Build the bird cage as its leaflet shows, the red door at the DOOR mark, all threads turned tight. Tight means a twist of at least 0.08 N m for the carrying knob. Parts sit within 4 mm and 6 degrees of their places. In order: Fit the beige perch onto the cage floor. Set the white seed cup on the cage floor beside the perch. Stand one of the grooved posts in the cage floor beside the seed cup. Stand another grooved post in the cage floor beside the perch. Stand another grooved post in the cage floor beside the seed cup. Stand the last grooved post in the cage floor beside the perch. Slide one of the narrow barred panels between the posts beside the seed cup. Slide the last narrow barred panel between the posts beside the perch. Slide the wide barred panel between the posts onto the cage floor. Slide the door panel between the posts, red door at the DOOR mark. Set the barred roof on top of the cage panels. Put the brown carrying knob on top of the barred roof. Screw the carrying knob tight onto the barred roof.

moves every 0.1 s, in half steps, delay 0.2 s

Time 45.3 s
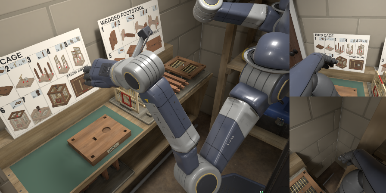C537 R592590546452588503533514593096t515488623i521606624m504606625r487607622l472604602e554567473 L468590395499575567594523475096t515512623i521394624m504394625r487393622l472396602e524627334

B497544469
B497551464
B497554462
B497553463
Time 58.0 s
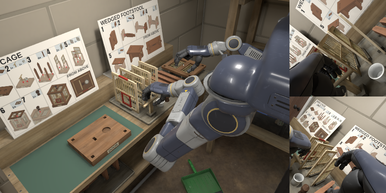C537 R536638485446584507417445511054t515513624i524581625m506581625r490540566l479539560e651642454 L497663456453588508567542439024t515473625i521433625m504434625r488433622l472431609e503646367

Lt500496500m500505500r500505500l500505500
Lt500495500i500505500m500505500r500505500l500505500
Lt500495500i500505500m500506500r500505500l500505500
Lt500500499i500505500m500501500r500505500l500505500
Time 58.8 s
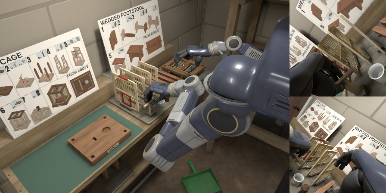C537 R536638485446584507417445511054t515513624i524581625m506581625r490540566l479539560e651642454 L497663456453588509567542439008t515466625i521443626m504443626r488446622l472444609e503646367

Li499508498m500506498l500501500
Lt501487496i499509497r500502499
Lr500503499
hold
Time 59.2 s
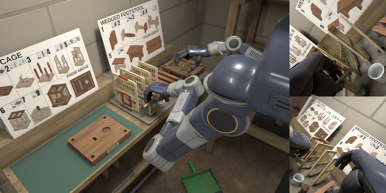C537 R536638485446584507417445511054t515513624i524581625m506581625r490540566l479539560e651642454 L497663456453588508567542439006t515463624i521441625m504442626r487447622l472445609e503646367

hold
Li500505498r500501500l501499500
Lm501504498
hold
Li499506498
Lm500505498
hold
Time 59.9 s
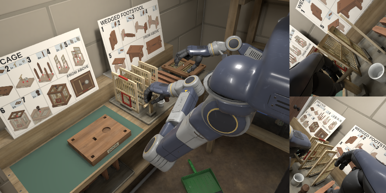C537 R536638485446584507417445511054t515513624i524581625m506581625r490540566l479539560e651642454 L497663456452588508567542439006t515463624i521441625m504442626r487448622l473445609e503646367

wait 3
L500482498
L498464498
L495444491498506500500
L488436484492516497500
L475454473485530492500e466486464
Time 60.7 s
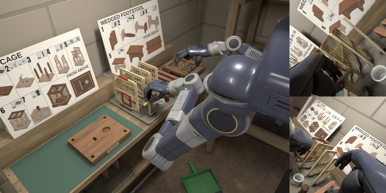C537 R536638485446584507417445511054t515513624i524581625m506581625r490540566l479539560e651642454 L497660456453588509567542439006t515463624i521441625m504442626r487448622l473445609e503645368

L466480464479544489500e463490435
L463492459477548487500e465488425
R498500496 L463494459475548487500
R491502487502496502500 L463494459475550487500
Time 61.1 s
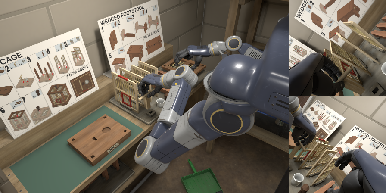C537 R536638485446584507417445511054t515513624i524581625m506581625r490540566l479539560e651642454 L492650451459591508553532421006t516463624i521441625m504443626r487449622l473445609e496642360

R481506474504492504500 L460496461477552487500
R467512456507490507500 L453498456483552488500
R453518442509486509500 L441498451491554489500
R440522426511482511500 L428498445501554490500
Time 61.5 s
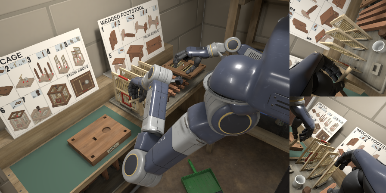C537 R534639482444583506418444508054t515513624i524581625m506581625r490540566l479539560e650643453 L484650443470595505521512403006t516463624i521441625m504443626r487449622l473445609e489637346

R435526418513478512500 L416500442511554489500
R431528415513478512500 L408502443519552490500
R431526417512478514500 L406502445525550491500
R435526420511478513500 L408502445525548491500
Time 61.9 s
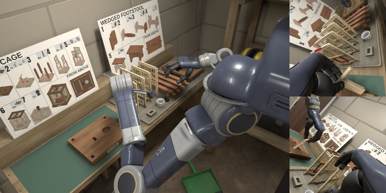C537 R521644467437578505422438492054t515513624i524581625m506581625r490540566l479539560e643648450 L468650432481597514482511402006t516463624i521441625m504443626r487449622l473445609e487632330

R438524424511480511500 L411502449525546491500
R446522431509482511500 L423504457523542493500
R454518442509484511500 L432506462519536494500
R463514453507486509500 L447510470515528496500
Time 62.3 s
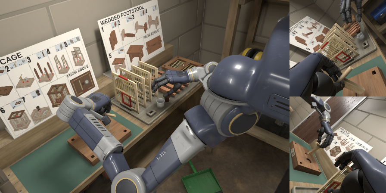C537 R505649449430572500431433474054t515513624i524581625m506581625r490540566l479539560e633650452 L448650421497593537451531418006t516463624i521441625m504443626r487449622l473445609e484629329

R472510464505490507500 L468518480510518499500
R484504478 L485520490506508501500
R497500490502498502500
hold
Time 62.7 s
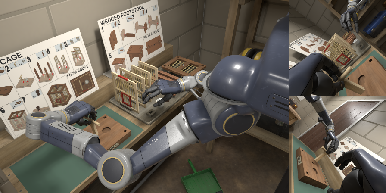C537 R496653439426567497438430464054t515513624i524581625m506581625r490540566l479539560e625649457 L436653415510588547437542435006t516463624i521441625m504443626r487449622l473445609e477621338

hold
L502500500498500500500
hold
hold
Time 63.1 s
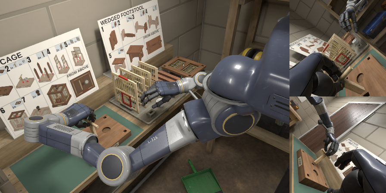C537 R495653437426567497439430462054t515513624i524581625m506581625r490540566l479539560e624649458 L435654414510587548436543436006t516463624i521441625m504443626r487449622l473445609e477621339

L504498498
hold
hold
hold
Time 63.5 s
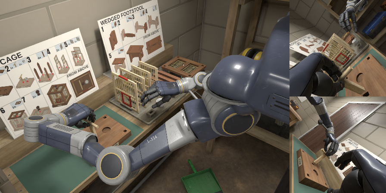C537 R495653437426567497439430463054t515513624i524581625m506581625r490540566l479539560e624649458 L435654414510587547436542436006t516463624i521441625m504443626r487449622l473445609e476620339

hold
R504498500 L504498502
R506498501
hold
L504498500
hold
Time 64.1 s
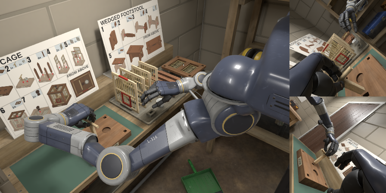C537 R495653437426567497439430463054t515513624i524581625m506581625r490540566l479539560e625649458 L435654414510587547436542436006t516463624i521441625m504443626r487449622l473445609e476621339

hold
L504502500500502504500
L504506498499504510500e496494496
L504506498499506512500
L504504498499506510500
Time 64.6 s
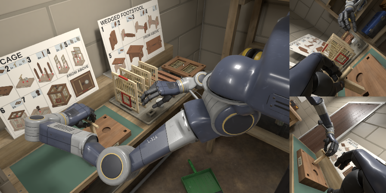C537 R495653437426567497439430463054t515513624i524581625m506581625r490540566l479539560e625649458 L435655415509588547435541436006t516463624i521441625m504443626r487449622l473445609e476621339

hold
L504500500
R502498500
hold
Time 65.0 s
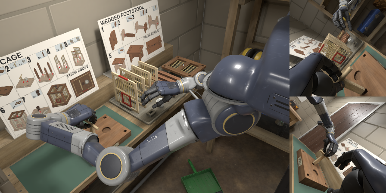C537 R495653437426567497439430463054t515513624i524581625m506581625r490540566l479539560e625649458 L435656414506589546430537438006t516463624i521441625m504443626r487449622l473445609e476620338

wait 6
L502500498
L502504496
L504508496
L504510498
L502510500
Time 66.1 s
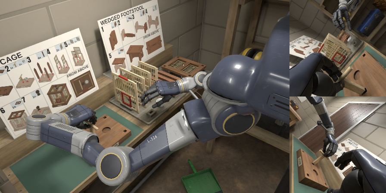C537 R495653438426567497439430463054t515513624i524581625m506581625r490540566l479539560e625649458 L435657414506589546430537438006t516463624i521441625m504443626r487449622l473445609e476620338

L502508500
L502508498
L504510498
L504508500
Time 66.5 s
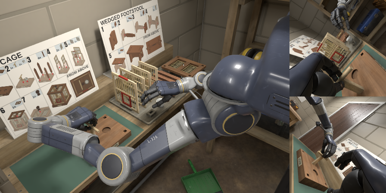C537 R495653438426567497439430463054t515513624i524581625m506581625r490540566l479539560e625649458 L435659414506589546430537438006t516463624i521441625m504443626r487449622l473445609e477621339

L502506500
L502504500
hold
hold
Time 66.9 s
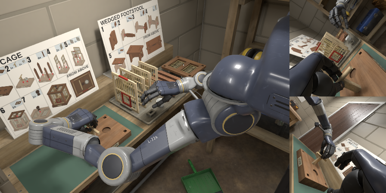C537 R495653438426567497439430463054t515513624i524581625m506581625r490540566l479539560e625649458 L435661414506588546430537438006t516463624i521441625m504443626r487449622l473445609e477622339

R507500505501506494500 Lt501491497i500505498m500503498
R515502512502512486500 Lt500497500i500501500m500501500
R521504523503520478500 Lt500501500i500499500m500499500r500499500l500499500
R528508534504530470500 L504502498t500502500i500498500m500498500r500497500l500497500
